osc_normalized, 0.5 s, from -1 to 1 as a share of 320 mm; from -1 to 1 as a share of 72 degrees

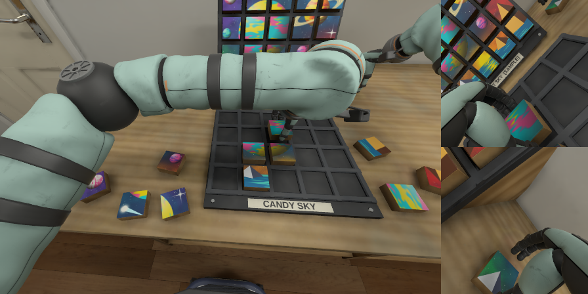R 772 -374 37, 0 0 -100, 97 23 0, 62, tips 13 2 104, 18 77 106, 3 77 106. L 549 -114 46, 0 1 -100, -100 0 0, 45, tips 13 -9 105, 18 -66 106, 3 -66 106. Base. Head 4 32. Camera 259 5 333, 61 6 -79, 7 -100 -3

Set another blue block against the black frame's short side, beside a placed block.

[0.000, -0.001, -0.001, 0.000, 0.000, 0.000, -0.55, 0.000, 0.000, 0.000, 0.000, 0.000, 0.000, 0.000, 0.000, 0.000, 0.000, 0.005, -0.003, 0.000, 0.000, 0.000, 0.25, 0.000, 0.000, 0.000, 0.000, 0.000, 0.000, 0.000, 0.000, 0.000, 0.000, 0.000, 0.000, 0.000, 0.000]
